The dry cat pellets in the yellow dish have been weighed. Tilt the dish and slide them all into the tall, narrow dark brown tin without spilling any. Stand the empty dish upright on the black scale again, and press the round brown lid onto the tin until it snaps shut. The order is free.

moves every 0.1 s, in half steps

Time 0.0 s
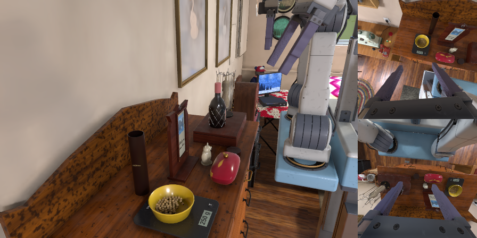C522 R575528475500600500463500407080e630503509 L549527382457590503507500600080e604504439

R504502498 L504500498500500500489
L498508496500504502500
L490518492500510502480
L476534487502522506500
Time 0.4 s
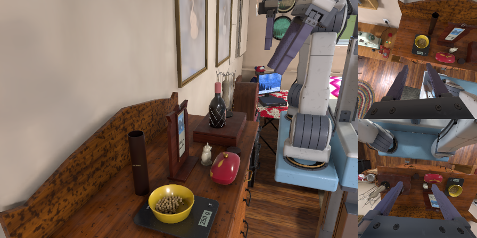C522 R575528475500600500463500407080e630503509 L548528382456590504510500599049e604504439

L460548481502532508487
L447564477502542512500
L439574477500548514500
L436582481500550516500
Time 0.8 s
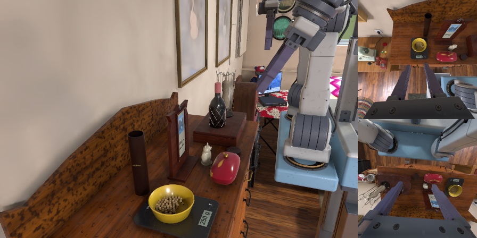C522 R575528475500600500463500407080e630503509 L539538379453587515532501595036e602503433

L434588485500550518500
L434594489500550518500
L434600493500548520497
L436608499498548522500
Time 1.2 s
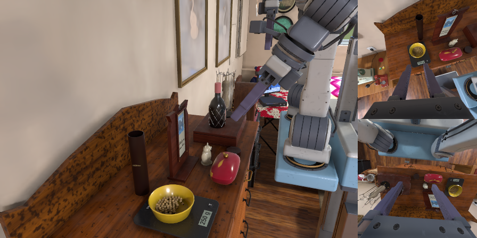C522 R575528475500600500463500407080e630503509 L528553377451582529557505582033e597502423

L438614505498548522500
L440622513496548522500
L442630519497546524500
L449636527497544524500
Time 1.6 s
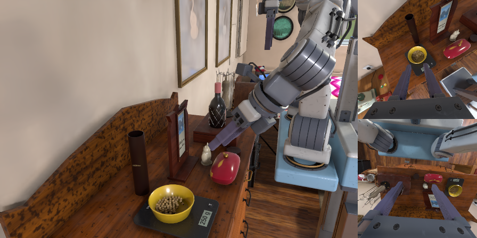C522 R575528475500600500463500407080e630503509 L518572379451576541575514565033e591504413

L457640535497542524500
L467640543494542522500
L475642549492540520500
L485638552492538518500
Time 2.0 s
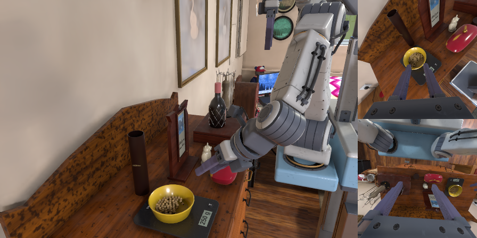C522 R575528475500600500463500407080e630503509 L512591385452572550585523548033e582507403

L495630554490534514500
L503610548492528512500
L507584538492522508500
L507554526
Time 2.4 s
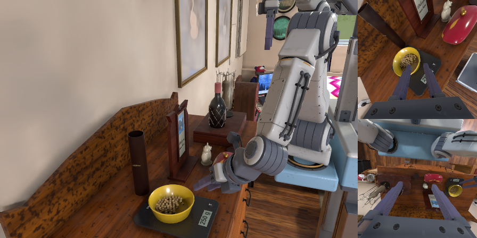C522 R575528475500600500463500407080e630503509 L511611394456571555590532531033e574511396

hold
hold
L504504500500502500500
hold
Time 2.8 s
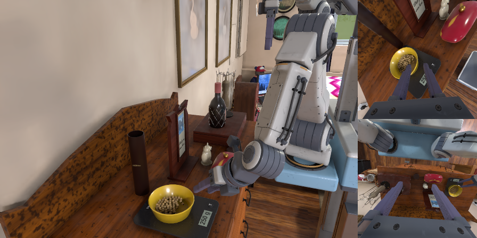C522 R575528475500600500463500407080e630503509 L511613395457571555590532529033e573512396

hold
L494512508
L486526516
L475542531
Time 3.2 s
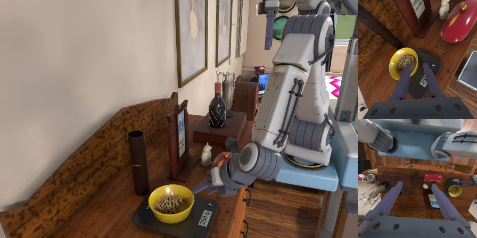C522 R575528475500600500463500407080e630503509 L510616397457571555590532528033e572513395

L471554537
L469556541
L471556541
L475548535
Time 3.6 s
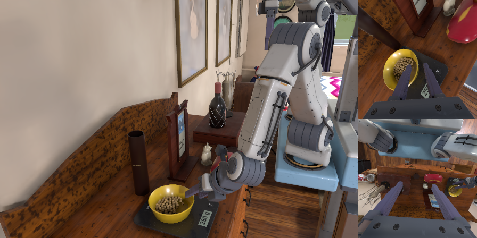C522 R575528475500600500463500407080e630503509 L505623402457571556590532528033e565516394

L481538526
L488524516
hold
hold
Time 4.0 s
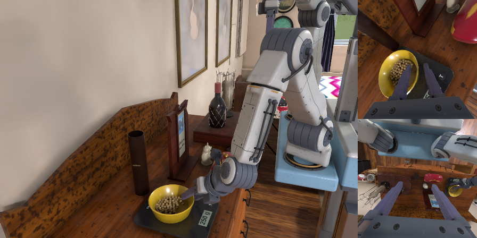C522 R575528475500600500463500407080e630503509 L502628406457571555590532528033e560519393

L502502500500500500467
hold
hold
hold
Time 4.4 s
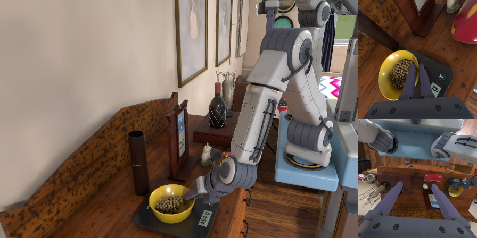C522 R575528475500600500463500407080e630502509 L502628406457571555590532528009e560519393

hold
hold
hold
R494512498504496504497 L502482500500498502500
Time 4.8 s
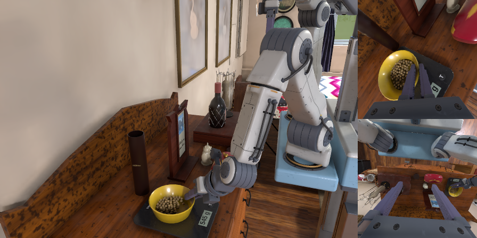C522 R575528475500600500463500407080e630503509 L502628406457572555590532528010e560519393

R484524496506490506500 L498458500
R468544493512480512493 L486420498500492502500
R454560491516474516485 L474392499500488502500
R442574489522468520500 L458372501500480502500
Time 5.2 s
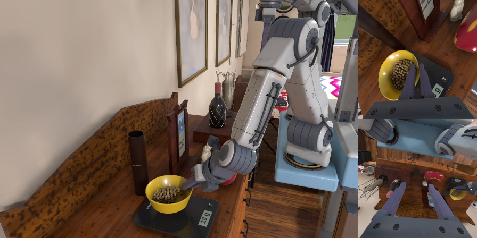C522 R569535474494600506472504404062e630503509 L500616406455572553589532532010e565514398

R436582489524464521492 L446364505500474502500
R434584489524462521500 L440360511500468502500
R432586487524462521492 L436360517500466502500
R432586485524462521500 L437362527500464502500
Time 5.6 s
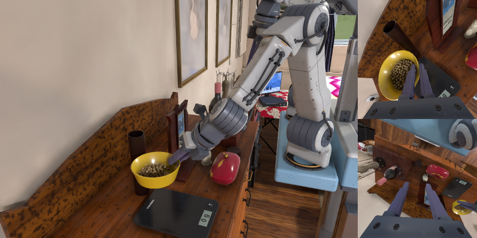C522 R558548473480597517491516402046e628503507 L490595408447572545583532547010e576507410

R430584486525462523492 L435366537502462502500
R430584486525462523500 L435370551502458502500
R430584486525460523493 L437376561504456500500
R432584485524462521500 L442386571508454496500
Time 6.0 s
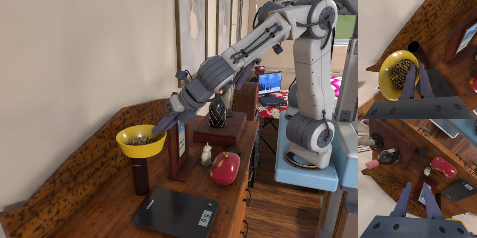C522 R546561471465590524509529405031e626503505 L479575416439573532570531564010e584504419

R432582483524460521492 L448396577516454492500
R432582483524462521500 L454410579522456488500
R430582482525462523495 L462424577528460483500
R430582482523462524500 L468438573532464481500
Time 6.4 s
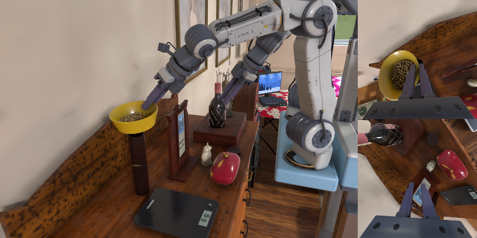C522 R535574468449582527524544413018e622504500 L472561428438574526555518582010e586503423

R430578478522462522495 L471450569536466481500
R429568472524460521500 L475460565538466481500
R425556462524460521497 L479468562540468483500
R421538450524460521500 L483476558540470483500
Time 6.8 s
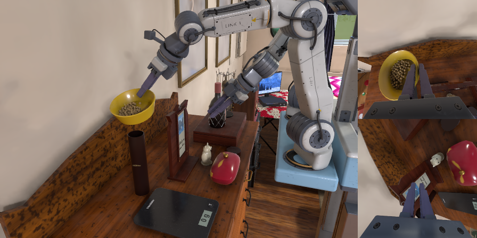C522 R523585464435571525535558426010e615506494 L467554439441575530540495592009e581504424

R417522440524462521500 L485480554542472485500
R410500428523462524500 L487486550542474487500
R406484416525462523497 L487490544544474489500
R404466406523462524500 L489496540544474489500
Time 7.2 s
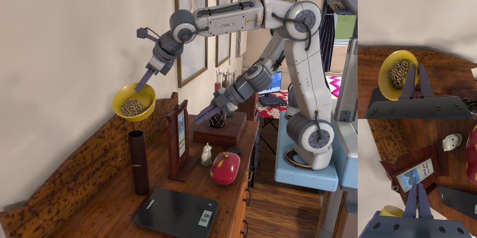C522 R508585453422560519541571443004e607511486 L464552447442572539525470592009e578505424

R406454400522464522500 L491500538546474489500
R408444396522466522500 L495504532544476491500
R410440396520468520500 L497504528540478493500
R414442400520468520500 L498504518532482495500
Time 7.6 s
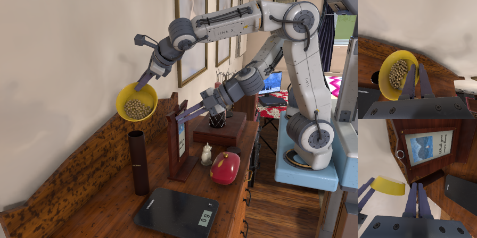C522 R493577437414550510542581460004e600517478 L463553452440564547511448585009e577505424

R422446410518472518500 L500504512524488497500
R438458427514476514500 L502502506
R457468447510482512500
R475482469
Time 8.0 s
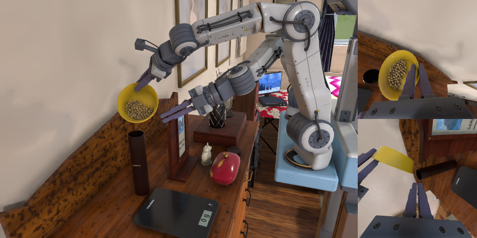C522 R483571425410543503541587472004e594523473 L462553454438561550507441581009e577505424

hold
R498496494
hold
hold
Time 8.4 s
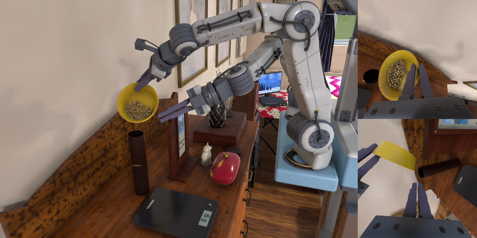C522 R482570424409542502540588473004e593524472 L462553454438561550507441581009e577505424

hold
hold
hold
R508500498 L508500500
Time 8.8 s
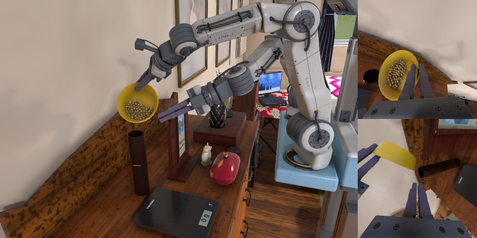C522 R482570424409542502540588473004e593524472 L462553454438561550507441581009e577505424

hold
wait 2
R504502500 L504500498
hold
hold
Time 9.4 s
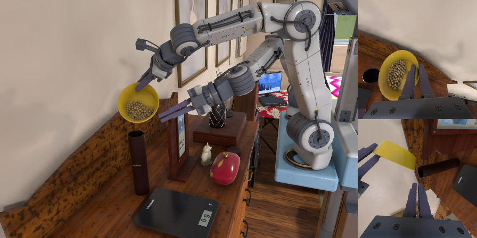C522 R483570424409542502540588473004e593524472 L463553454438561550507441581009e578505424

R490508500
R476514501 L504500496
R458522503 L510504488506500500500
R446528505 L515510476514500498500
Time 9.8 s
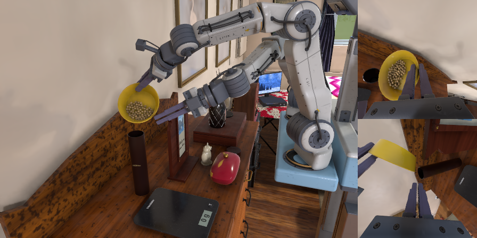C522 R478572424409542502540588473004e591526471 L463553453439561551507440580009e578505424

R444530511 L521512464524500495500
R448530515 L521512460528500493500
R458526517 L513508464528500495500
R470520517 L507502474522500498500
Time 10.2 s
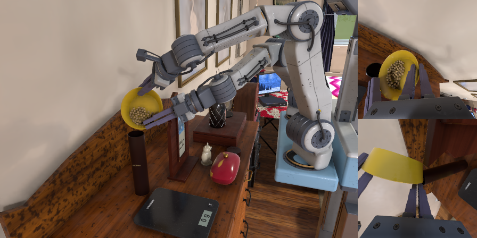C522 R470576426409542502540588473004e585531470 L466555448440555558505430572009e577505422

R482514510 L504500484
hold
L506498496502500500500
hold
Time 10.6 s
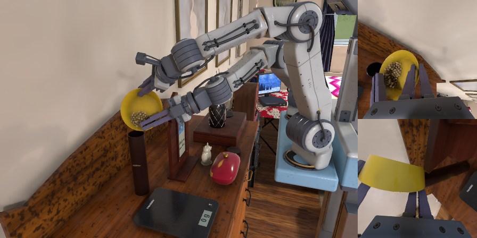C522 R468578428409542502540588473004e583533471 L466555446440552561505426568009e576506421

hold
hold
hold
hold
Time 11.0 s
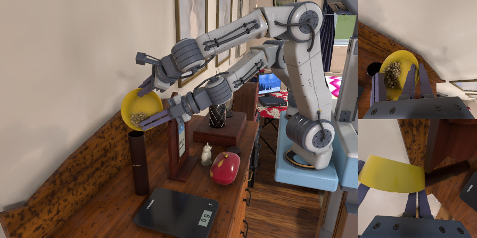C522 R468578428409542502540588473004e583533471 L466555446440552561505426567009e576506421

hold
hold
hold
R502502500 L502498496506500500500
R500504502 L502496490512500500500
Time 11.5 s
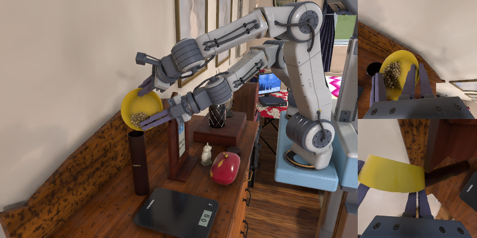C522 R468578427409542502540588473004e583533471 L466555446441551562505425566009e576506421

L500494486516500500500
L502494482516500500500
L502492484516500500500
L504492482516500500500
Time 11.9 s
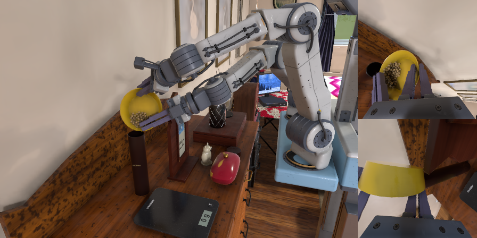C522 R467578428409542502540588473004e583533471 L465554444441546566504420560009e575506419

R504500498502500500500 L502492482516500498500
R504500498506500500500 L502494482516500498500
R504502498510500500500 L502494482516500498500
R504502498512500500500 L502494482516500500500
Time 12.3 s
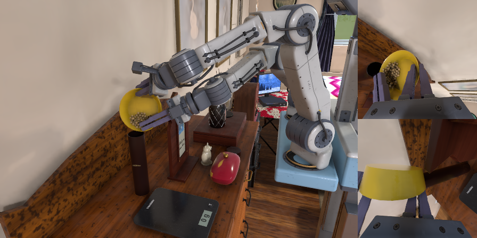C522 R467578428409542503540588476004e583533470 L465553441441541570503415552009e573507417

R504502498514500498500 L504492482516500500500
R504502498516500498500 L502492482516500500500
R504502498516500498500 L502494482516500500500
R504504498516500500500 L502494482516500500500
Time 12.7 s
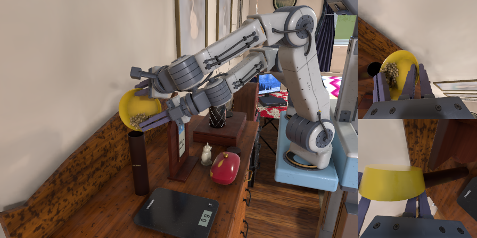C522 R467578427410543506541590483004e582535469 L465552438442535573503411545009e571508415

R504502498514500500500 L504496484516500500500
R504502498514500500500 L504496486514500500500
R504502498512500500500 L502498486512500500500
R504502498512500500500 L502498488512500500500
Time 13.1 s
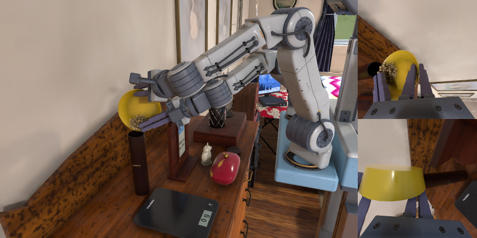C522 R467578427410542510541590490004e582537467 L465551436442529576503408538009e569509413

R504502498512500500500 L502496488512500500500
R504500498510500500500 L504496488512500500500
R504502500510500500500 L504498486510500498500
R504502498510500500500 L504498486510500498500
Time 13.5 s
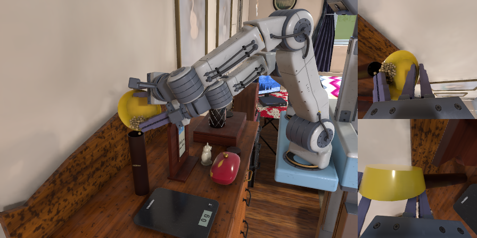C522 R467578427410542512542591495004e581539466 L465551434442525577502405532009e568510412

R504502498512500500500 L502498488510500500500
R504502498512500498500 L502498488512500500500
R504502500512500498500 L502498488512500500500
R504502500510500500500 L504498486512500500500
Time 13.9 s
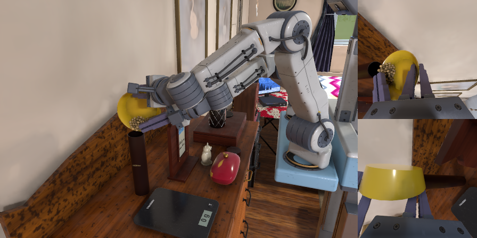C522 R467578426410542515543590501004e581540465 L464551432442521579501404527009e566510410

R504502500510500500500 L504498486512500500500
R504502500510500500500 L504498486510500500500
R504500498510500500500 L502500488510500500500
R504502500512500500500 L502500488510500500500
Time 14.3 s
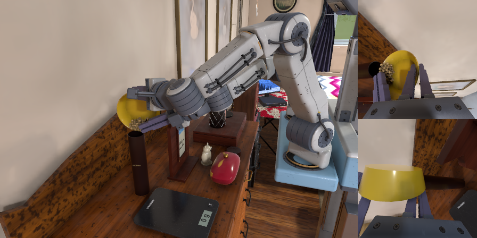C522 R467579426410541516543590505004e580542464 L464551431442517580501402522009e565511409

R504502500512502500500 L502500488512500500500
R504502500512500500500 L502500486512500500500
R504502498510500500500 L504500486512500500500
R506502498510500500500 L502498486510500500500
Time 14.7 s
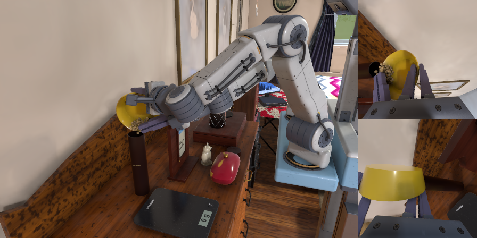C522 R467579426411540520543590512004e580544462 L464551429442512581501401515009e563513407

R506500498508500500500 L504498490508500500500
R504502500506500500500 L504500492506500500500
R504502500504500500500 L504500494506500500500
R504502500504500500500
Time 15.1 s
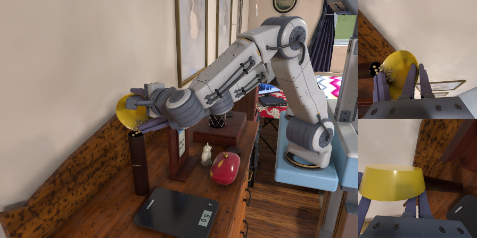C522 R467579426411540521543589515004e580545462 L464551427442509581500401511009e562513406

R504502500504500500500 L504500496504500500500
R504500500504500500500 L504500496504500500500
R504500500504500500500 L504500494504500500500
R504500500504500500500 L502500494506500500500
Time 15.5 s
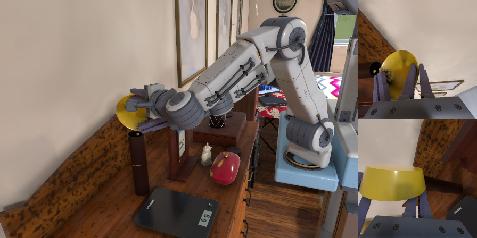C522 R467579426411540522543589517004e580546461 L464551427442508581500400510009e562514406

R504502500504500500500 L502500494
R506502500504500500500 L502500496504500500500
R504502500 L504500496504500500500
L504500496
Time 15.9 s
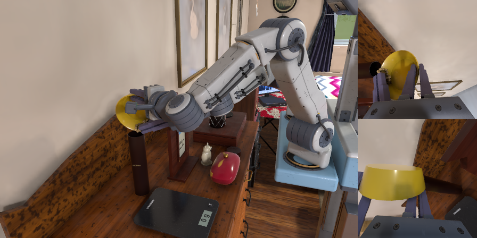C522 R467579426411539523544588518004e579547461 L464551426442506581500400508009e561514405

R502500500502500500500
L502500498502500500500
L502500498502500500500
R504502502502500500500
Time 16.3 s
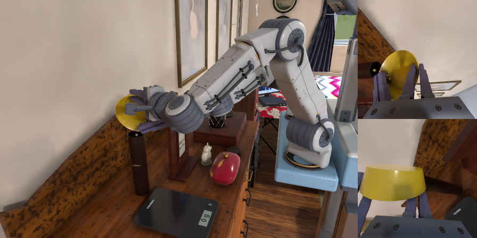C522 R467579426411539523544588519004e579547461 L464551426442506581500400507009e561514405

R502502502 L502500498502500500500
R502502502502500500500 L502498498
L502498498502500500500
hold
